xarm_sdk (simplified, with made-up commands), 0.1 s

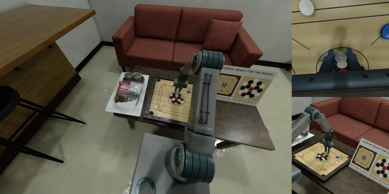R 640 17 527, 0 0 -100, 0 -100 0, 27. Base. Camera -6 167 1265, 56 13 -82, 23 -97 0
arm.set_servo_cartesian([640.1, 16.9, 527.5, 179.7, 0.0, 0.0])
arm.set_gripper_position(209)
base.move(0.0, 0.0, 0.0)

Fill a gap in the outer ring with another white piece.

arm.set_servo_cartesian([637.2, 17.4, 512.7, 179.7, 0.1, 0.1])
arm.set_gripper_position(178)
base.move(0.1, 0.0, 0.0)
